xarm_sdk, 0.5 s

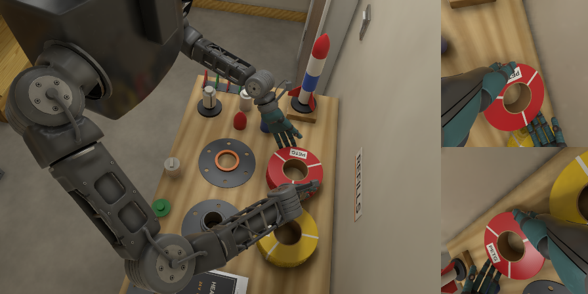R 426 104 126, -40 88 -25, 50 -3 -87, 34, tips 55 104 75, 27 147 93, 5 159 94, -19 148 94. L 388 166 129, 60 -76 -27, -19 -46 87, 35, tips 55 -104 75, 27 -148 90, 5 -161 92, -18 -149 92. Base. Camera 441 -443 1026, -23 49 -84, 90 43 0
right.set_servo_cartesian([426.1, 104.2, 125.7, -106.2, -25.3, 31.3])
right.set_gripper_position(302)
right.move_thumb(55.2, 103.7, 74.8)
right.move_index(26.5, 146.5, 93.1)
right.move_middle(4.9, 159.2, 94.4)
right.move_ring(-19.0, 147.8, 93.9)
left.set_servo_cartesian([388.1, 166.5, 129.5, 107.1, -24.7, 31.1])
left.set_gripper_position(314)
left.move_thumb(55.3, -104.0, 74.6)
left.move_index(27.0, -147.9, 90.3)
left.move_middle(4.7, -160.9, 91.7)
left.move_ring(-18.3, -149.1, 91.9)
base.move(0.0, 0.0, 0.0)

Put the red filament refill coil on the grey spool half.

right.set_servo_cartesian([415.0, 115.8, 198.8, -102.3, -25.2, 31.3])
right.set_gripper_position(179)
right.move_thumb(55.2, 103.6, 75.0)
right.move_index(27.2, 141.0, 98.2)
right.move_middle(2.7, 146.0, 108.9)
right.move_ring(-16.6, 142.9, 99.7)
left.set_servo_cartesian([393.1, 155.1, 201.3, 102.7, -24.7, 31.3])
left.set_gripper_position(172)
left.move_thumb(55.1, -104.0, 74.6)
left.move_index(27.5, -139.3, 99.7)
left.move_middle(3.2, -144.9, 110.2)
left.move_ring(-16.1, -140.3, 102.5)
base.move(-0.1, 0.1, 0.0)
